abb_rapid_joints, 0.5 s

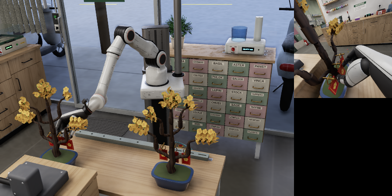R joints 37 45 101 59 -36 41, 644 -515 145, 70 -25 -67, -32 -95 1, 21, tips 21 38 176, 21 95 178, 9 64 89, -14 61 79, -31 59 73. Torso joints 574. Base. Camera 2030 72 1033, -90 -7 -43, -5 100 -6
MoveAbsJ [36.6,45.4,101.2,58.8,-36.3,41.2], vmax, fine, tool0;
g_MoveTo 20.6;
Set_thumb [20.7,37.8,176.2];
Set_index [20.9,95.4,177.9];
Set_middle [9.3,64.0,89.2];
Set_ring [-14.5,60.8,79.5];
Set_little [-31.0,59.0,72.5];
Set_torso [574.5];
Set_base [0.0,0.0,0.0];

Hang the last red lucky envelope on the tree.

MoveAbsJ [36.6,45.7,101.0,58.7,-36.3,41.2], vmax, fine, tool0;
g_MoveTo 23.9;
Set_thumb [20.9,34.9,176.2];
Set_index [21.2,98.5,178.1];
Set_middle [9.3,64.0,89.1];
Set_ring [-15.0,60.7,79.4];
Set_little [-30.4,58.9,72.7];
Set_base [0.0,-0.1,0.0];
